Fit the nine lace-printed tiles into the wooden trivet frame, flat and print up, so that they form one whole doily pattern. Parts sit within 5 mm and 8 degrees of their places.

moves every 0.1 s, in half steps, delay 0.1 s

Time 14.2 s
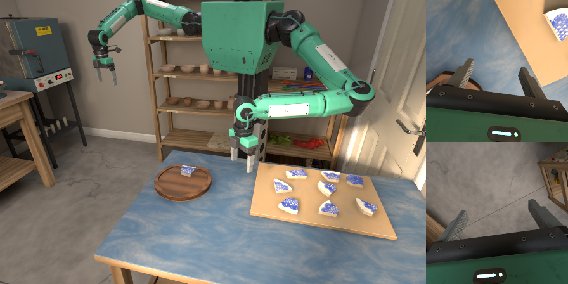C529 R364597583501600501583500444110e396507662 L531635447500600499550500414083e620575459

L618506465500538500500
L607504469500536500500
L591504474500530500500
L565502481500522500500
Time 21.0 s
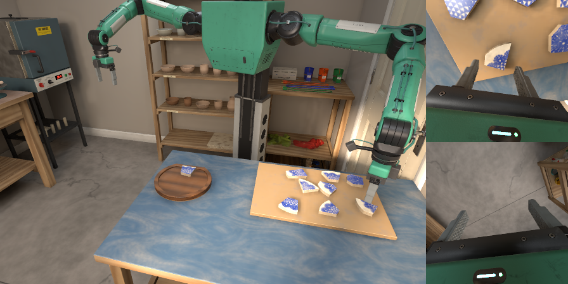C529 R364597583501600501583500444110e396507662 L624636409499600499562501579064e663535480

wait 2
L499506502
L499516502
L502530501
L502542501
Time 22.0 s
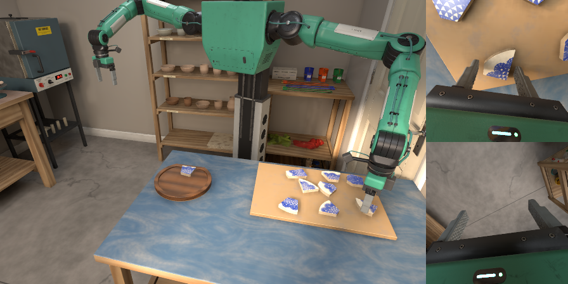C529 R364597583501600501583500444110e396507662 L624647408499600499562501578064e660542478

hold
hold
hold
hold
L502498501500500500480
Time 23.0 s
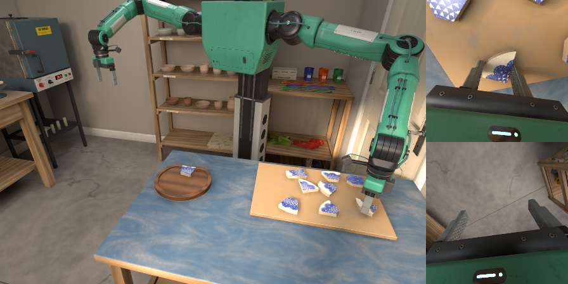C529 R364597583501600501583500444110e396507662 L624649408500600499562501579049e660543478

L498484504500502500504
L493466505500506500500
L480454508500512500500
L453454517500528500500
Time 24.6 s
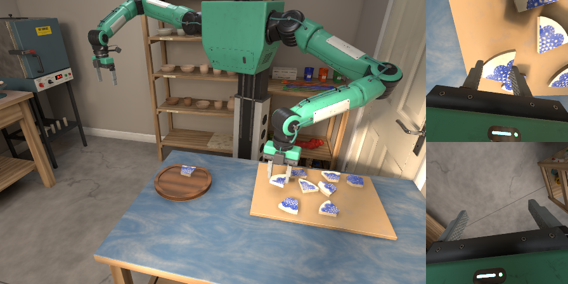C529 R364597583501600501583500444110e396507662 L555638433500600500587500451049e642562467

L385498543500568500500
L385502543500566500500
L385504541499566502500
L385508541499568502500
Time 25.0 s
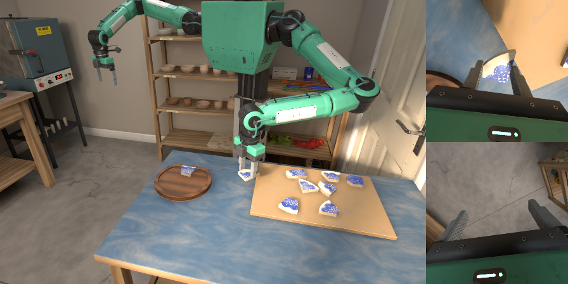C529 R364597583501600501583500444110e396507662 L529639442500600500552500414049e623572459

L387512542500568500500
L387514542500568500500e388520482
L390514541499566502500
L404512535499556502500
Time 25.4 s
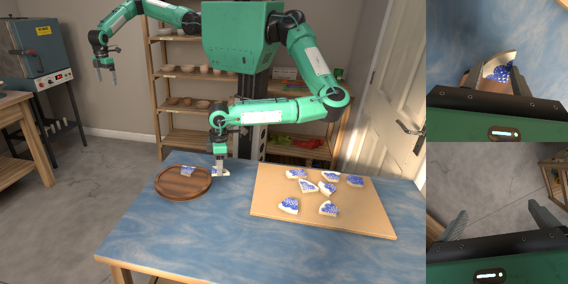C529 R364597583501600501583500444110e396507662 L504642451500600500503500400049e600578455

L426510528502544501500
L455506518502528501500
L479502510499514502500
L496498504499506502500
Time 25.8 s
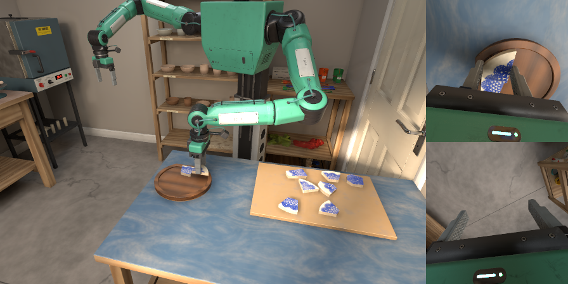C529 R364598583501600501583500444110e396507662 L489644456500600500474500403049e583580454

hold
hold
hold
L502500501
L500504500
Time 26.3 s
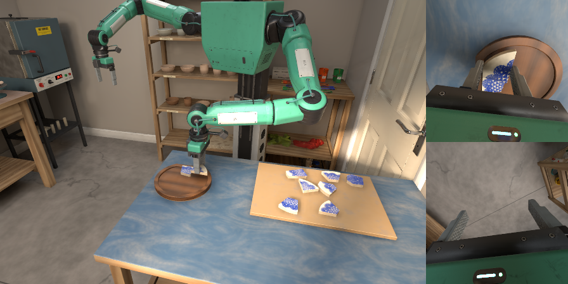C529 R364597583501600501583500444110e396507662 L489644456499600500472500404049e582580454

L500508500
L502510501
L504508500
L503508499
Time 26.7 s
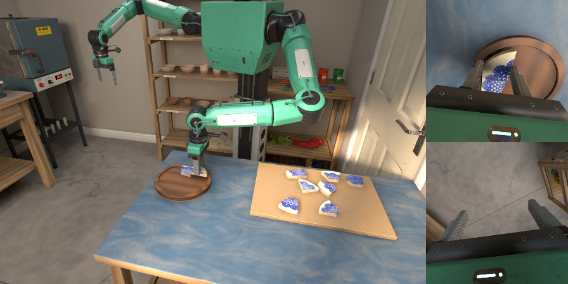C529 R364597583501600501583500444110e396507662 L488646456500600500472500404049e581581455

L502508501
L503508504
L503508504
hold
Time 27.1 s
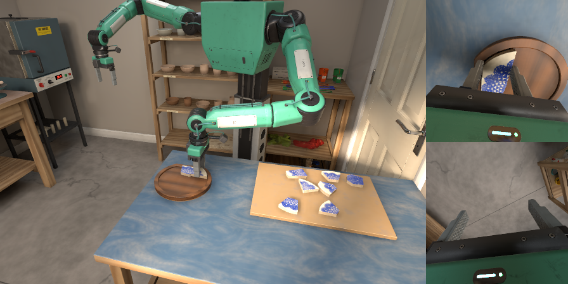C529 R364597583501600501583500444110e396507662 L488648456499600500473500404049e581582455

L504502502
hold
hold
L504500502501500498529
hold
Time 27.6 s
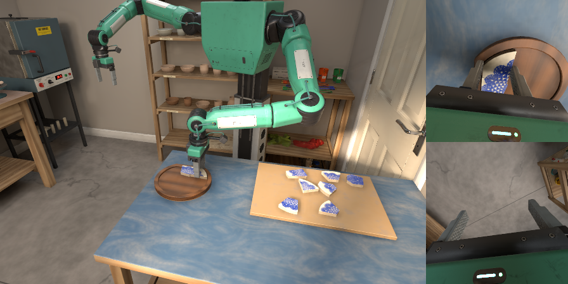C529 R364597583501600501583500444110e396507662 L488649456500600500473500404053e581582456

hold
hold
L503494499
L503488499
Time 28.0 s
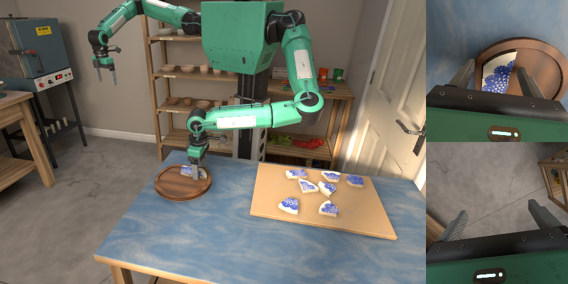C529 R364597583501600501583500444110e396507662 L489649457500600501472501404078e581582456

L508474497499502502500
L516454495499504502500
L535442484500508500500
L561442472502516501500
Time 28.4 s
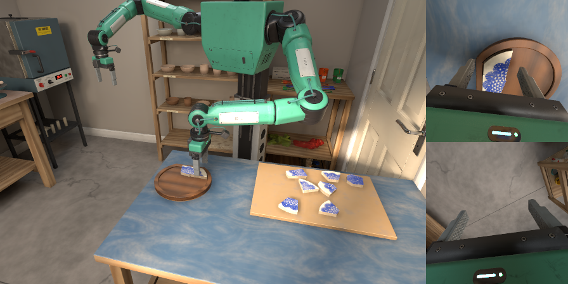C529 R364598583501600501583500444110e396507662 L491642455500600500470500405078e583580454

L585458460502522501500e578456483
L602476453500526500500
L610490450500528500500
L613498449500530500500
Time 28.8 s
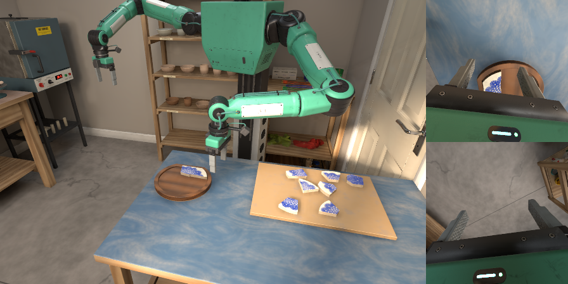C529 R364597583501600501583500444110e396507662 L509634446499600500454500411078e600571451

L611500448500530500500
L611500448500528500500
L611498448500528500500
L612498447498530499500
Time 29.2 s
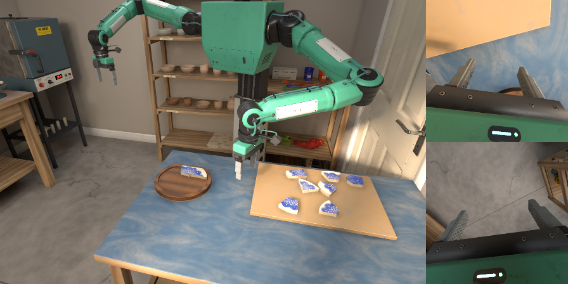C529 R364597583501600501583500444110e396507662 L533634435499600501436500423078e621564454

L612500447498530499500
L611502448500528500500
L610502450500528500500e556460526
L611502448500530500500e550462525
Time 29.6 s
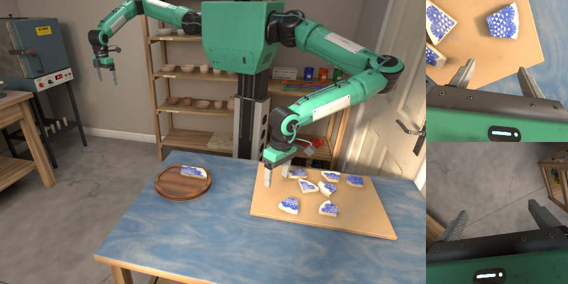C529 R364597583501600501583500444110e396507662 L557635423499600500421499439078e637555460

L611504448500530500500e544466524
L610504450498528499500
L599502454498526499500
L584504462500524500500
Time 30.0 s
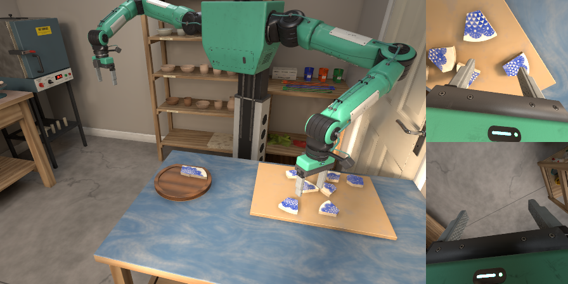C529 R364597583501600501583500444110e396507662 L581636412500600500410499457078e648547466

L561502472500516500500
L534500486500508500500
L516498495498504499500
L504498500498502499500
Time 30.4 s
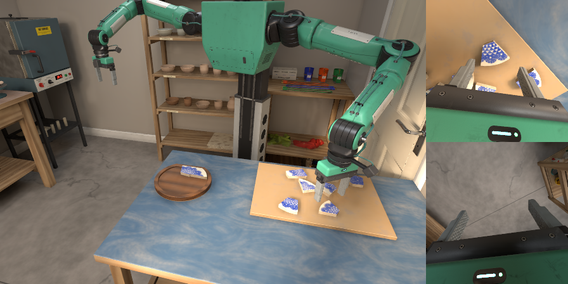C529 R364597583501600501583500444110e396507662 L592636407499600500406499467078e651545469

hold
hold
hold
L502506501
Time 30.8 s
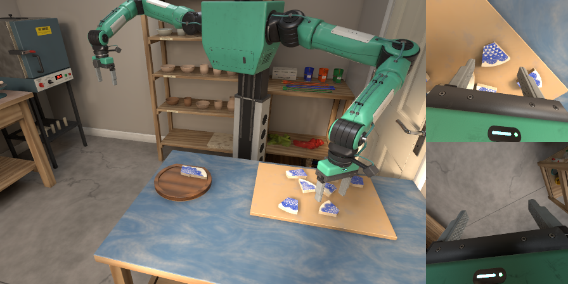C529 R364597583501600501583500444110e396507662 L592636407500600500405500468078e651545469

L502516501
L502532501
L502542501500502500500
L501544503
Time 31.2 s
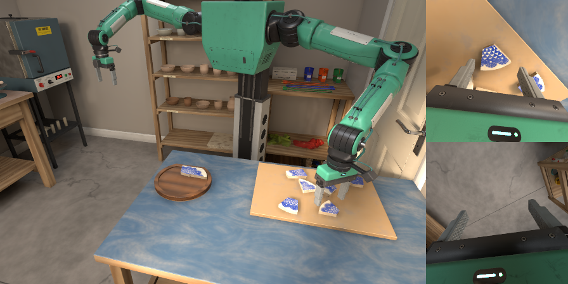C529 R364597583501600501583500444110e396507662 L592642407500600500405500468078e650547468

L501536503
L503524504
L502510501
hold
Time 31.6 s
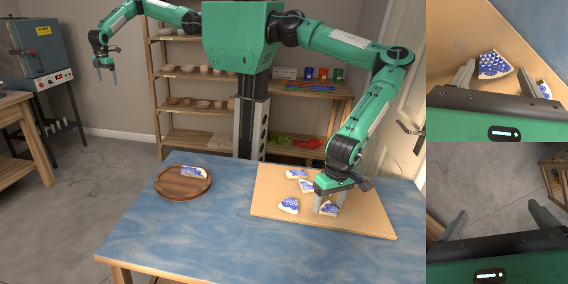C529 R364597583501600501583500444110e396507662 L592649407500600500405500468078e648550468

hold
L502498501500500500479
hold
hold
hold
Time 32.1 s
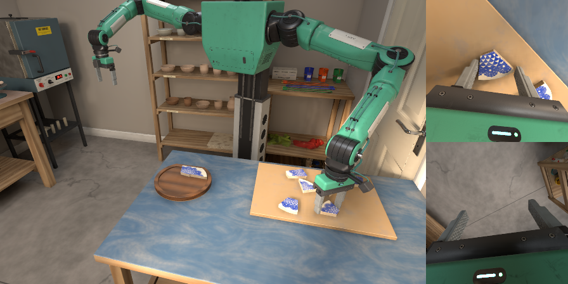C529 R364597583501600501583500444110e396507662 L592649406500600500405500468062e648550467

hold
L501492503500500500494
L498484504
L491466504500496500500
L478454504500492500500
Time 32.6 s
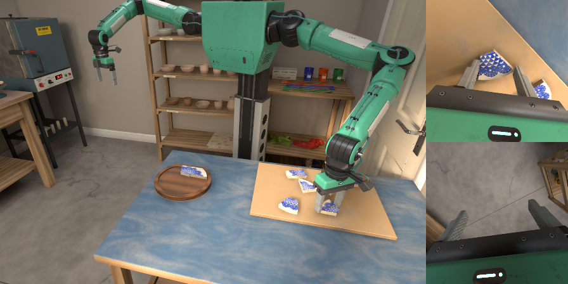C529 R364597583501600501583500444110e396507662 L592647407500600500405500468062e648550468

L450456511500484500500
L421466519500474500500
L396480524500466500500
L381494527500462500500e442532464
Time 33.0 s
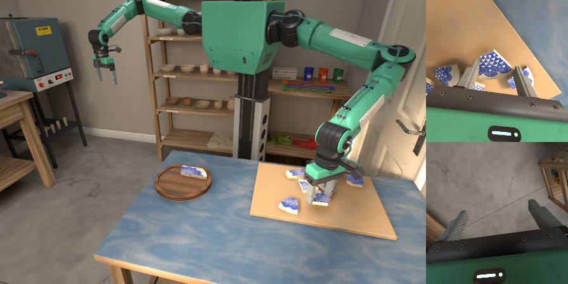C529 R365597583500600501583500444110e396507662 L582639409500600500410500457062e647549466

L376498529500460500500e430534461
L376498529500460500500e425536462
L377498527499460502500e420538464
L376498529499460502500
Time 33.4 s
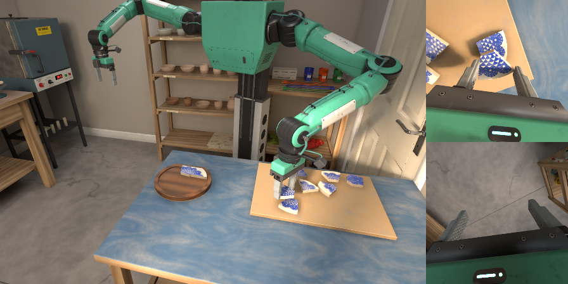C529 R364597583501600501583500444110e396507662 L555638415500600500426500433062e633557458

L376498529500458500500
L377498527500458500500
L377498527500460500500
L378498528499460502500
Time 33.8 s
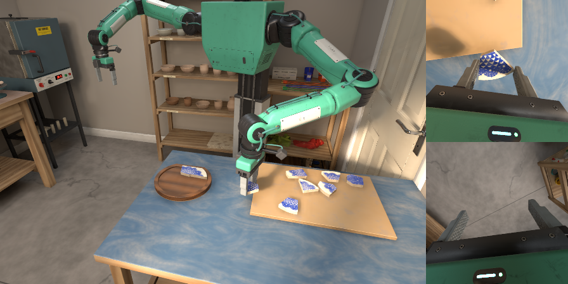C529 R364597583501600501583500444110e396507662 L528638420500600500450500413062e613565452

L377500530499460502500e388528491
L378504528500460500500e386522496
L377508527500460500500e379524504
L378512528499458502500e377524512
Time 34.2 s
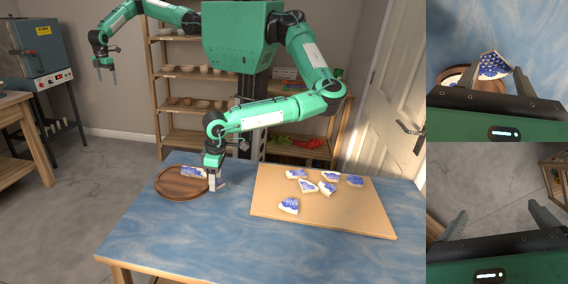C529 R364597583501600501583500444110e396507662 L500639426500600500479500402062e590571450

L378514528499458502500e376520520
L383514528499462502500e379514527
L398512525499468502500
L419510520499472502500
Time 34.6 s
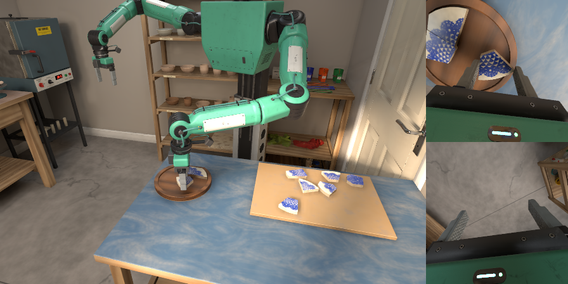C529 R364598583501600501583500444110e396507662 L473642432500600501509501400062e563576454

L452506512499482502500
L479500505499492502500
L495498502
hold
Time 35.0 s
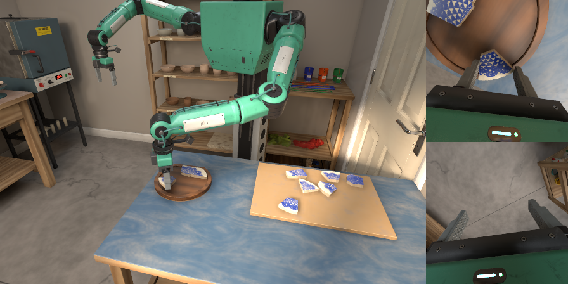C529 R364598583501600501583500444110e397507662 L461644435499600500523500403062e551576458

L503498499500500500500
hold
L504498502
L504500502
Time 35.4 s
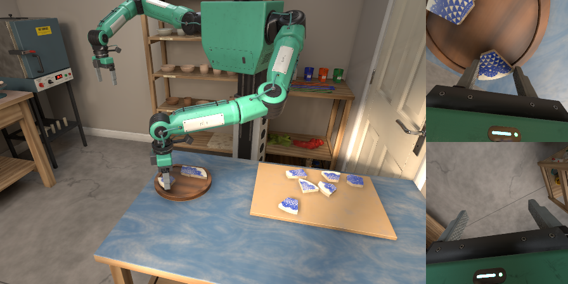C529 R364597583501600501583500444110e397507662 L460644435499600500524500403062e550576459

L505504503501500498500
L504508502
L504510502
L502508501
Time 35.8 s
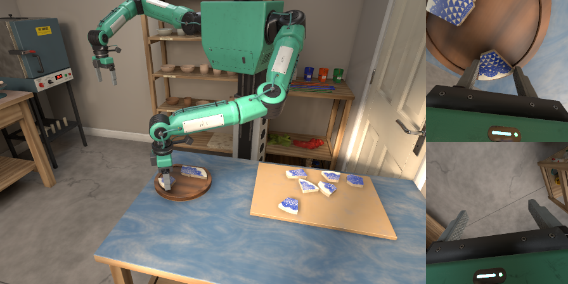C529 R364597583501600501583500444110e397507662 L460645435500600501524500403062e550577459

L502508501
L502508501
L502508501
L503504499
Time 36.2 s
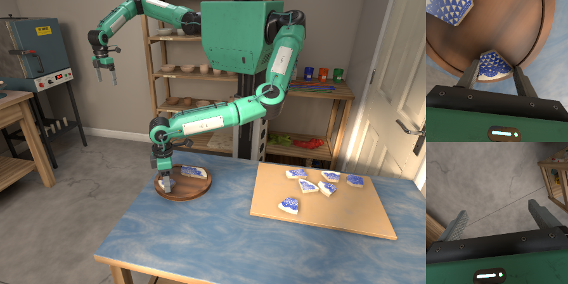C529 R364597583501600501583500444110e397507662 L460648435500600501524500403062e549578460

L503502499
hold
hold
L502500501500500500513
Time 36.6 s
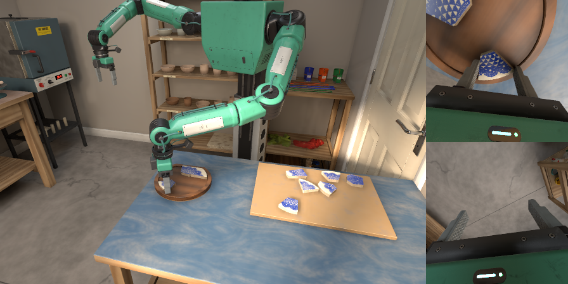C529 R364597583501600501583500444110e396507662 L460649435500600501523501403062e549578460

hold
hold
hold
L504494500
L504488500
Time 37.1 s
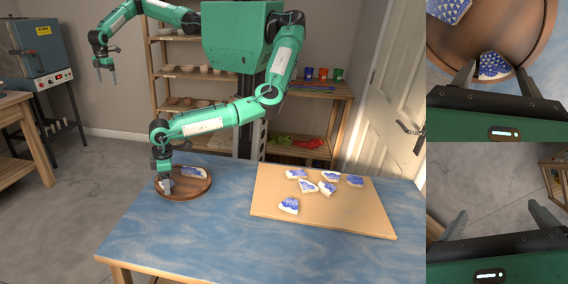C529 R364598583501600501583500444110e397507662 L460649435500600501523501403075e549578460

L509472500
L517452502500498500500
L538442501499494502500
L570444499499490502500
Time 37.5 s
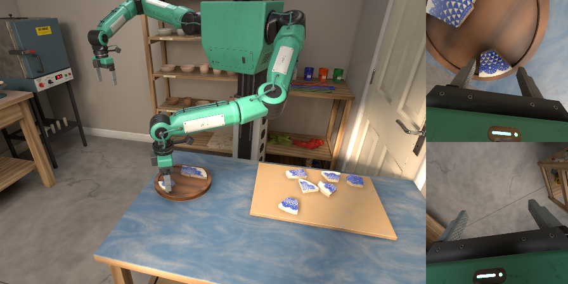C529 R364598583501600501583500444110e397507662 L462643435500600501524500403075e551577458

L597458499500486500500e596490470
L614478499503484499500
L623492501503484499500
L625498500500484500500
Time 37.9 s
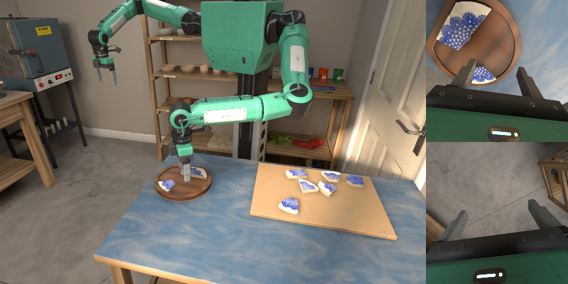C529 R364597583501600501583500444110e397507662 L480634435500600500533500406075e572575452

L625498500500482500500
L625500500502482501500
L625500500502484501500
L625500500501484498500e608476516
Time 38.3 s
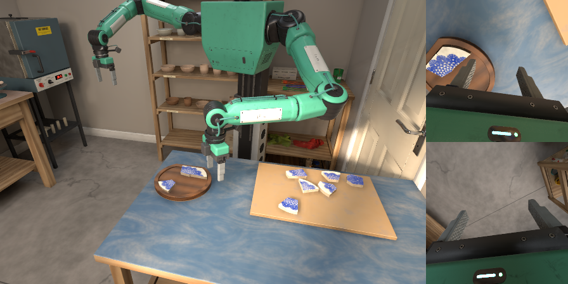C529 R364597583501600501583500444110e397507662 L507634435499600500545500411075e599575453

L625500500501482498500e606468520
L625500500500482500500e607464527
L624500502500482500500e604462534
L624498502500484500500e598450536
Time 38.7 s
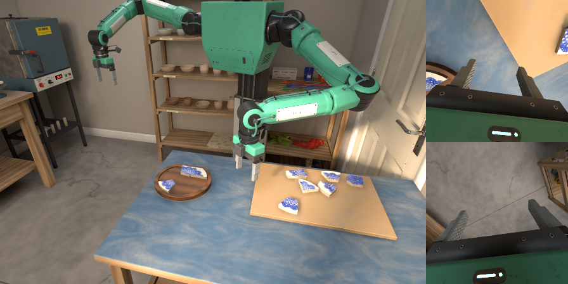C529 R364598583501600501583500444110e396507662 L534634435499600500556500417075e624568458

L623500499500484500500
L623502499503482499500
L623502499503482499500
L625502500500484500500
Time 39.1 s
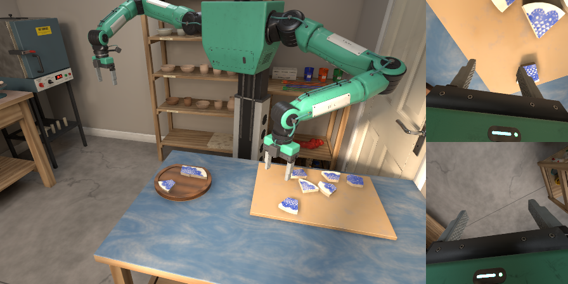C529 R364597583501600501583500444110e396507662 L560635435499600500567500425075e645556467

L623502501498484499500
L623504501500484500500
L612504500500484500500
L596504501500486500500
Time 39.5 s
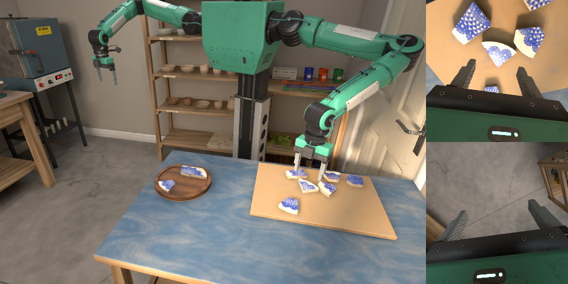C529 R364597583501600501583500444110e396507662 L587636435499600500575500434075e660540477

L569502501500490500500
L539500502
L517500502500498500500
hold
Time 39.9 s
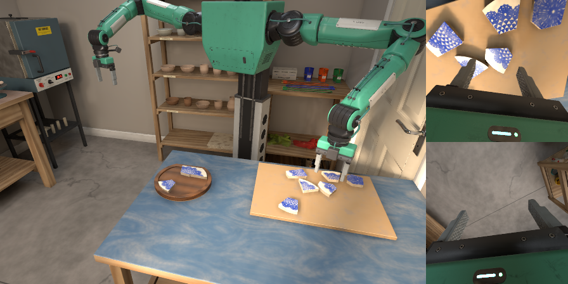C529 R364597583501600501583500444110e396508662 L602636435499600500580501440075e664531482

L502498501
hold
hold
L502506501
L502516501
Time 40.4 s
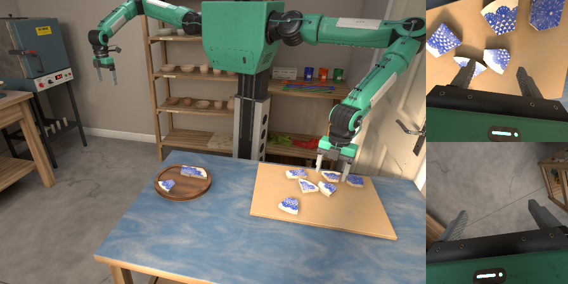C529 R364597583501600501583500444110e396508662 L603636435499600500580501440075e665530483

L501532503
L501544503498498499500
L501544503
L504536502
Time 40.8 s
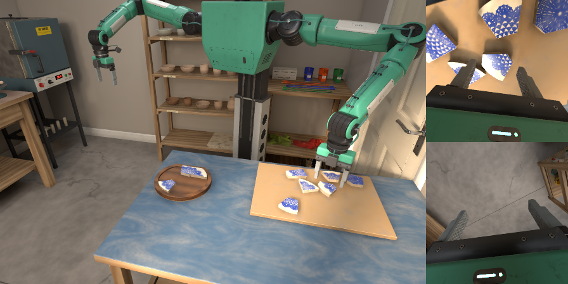C529 R364597583501600501583500444110e396508662 L603644435500600499581500441075e663534481

L501524503
L501512503
hold
hold
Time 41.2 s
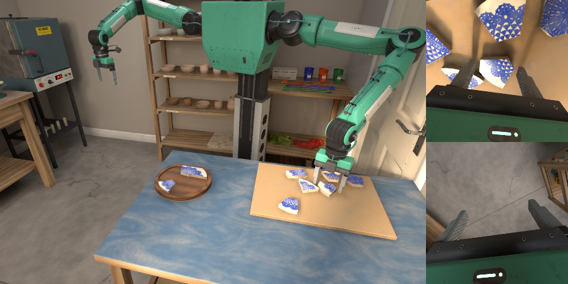C529 R364597583501600501583500444110e396507662 L603649435500600499581500441075e662538480

hold
L502498501500500500481
hold
hold
hold
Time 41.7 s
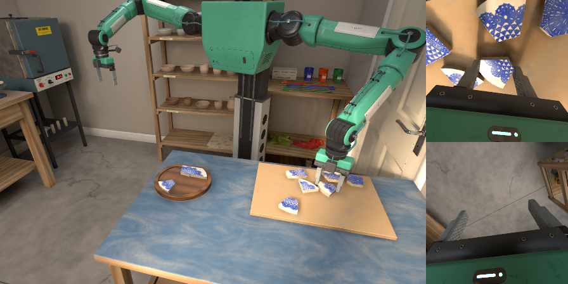C529 R364597583501600501583500444110e396507662 L603649435500600499581500441061e662538480

L501494503
L501490503500500500493
L495476502500502500504
L487458503500504500500
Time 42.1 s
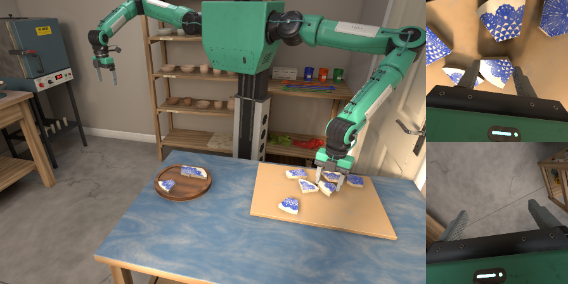C529 R364597583501600501583500444110e396508662 L603648435500600499581500441061e662537480

L468452506500508500500
L437460513500516500500
L411476518500522500500
L394490520500526500500
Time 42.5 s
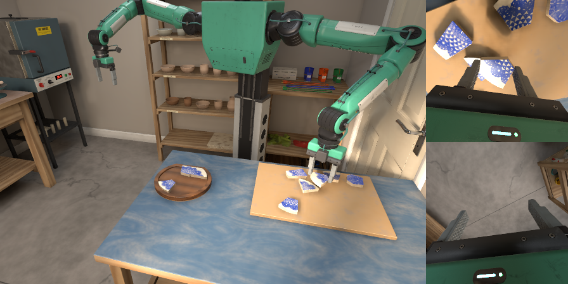C529 R364597583501600501583500444110e396507662 L593639437500600499575500434061e662536480

L384498522500528500500e453572461
L381498523500530500500e440570454
L381498523500530500500
L383498524499530502500
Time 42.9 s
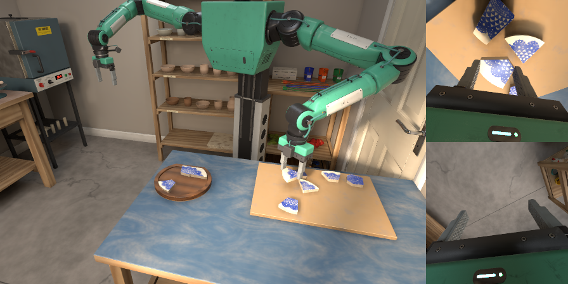C529 R364597583501600501583500444110e396508662 L568638441500600499559499419061e652551472

L383498524499528502500
L383498524500528500500
L383498524500530500500
L383500524499530502500
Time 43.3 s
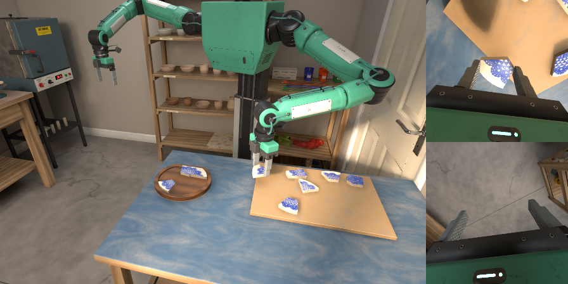C529 R364597583501600501583500444110e396507662 L542638446500600499540499408061e635565463

L383498524499528502500
L383498524500528500500e386534472
L383500524500530500500
L384502522499530502500
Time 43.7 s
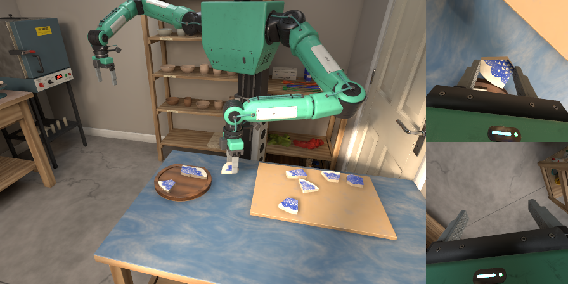C529 R364597583501600501583500444110e396507662 L516638451500600499519499402061e612575456

L384506522499530502500
L383510524499530502500
L385512525499528502500
L385514523499528502500
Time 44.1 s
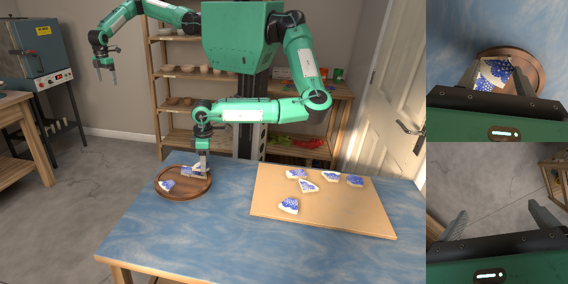C529 R364597583501600501583500444110e396507662 L490641456500600499496499400061e586580455

L396512519499526502500
L413510517499522502500e405494515
L440506512499516502500
L467502508500510500500
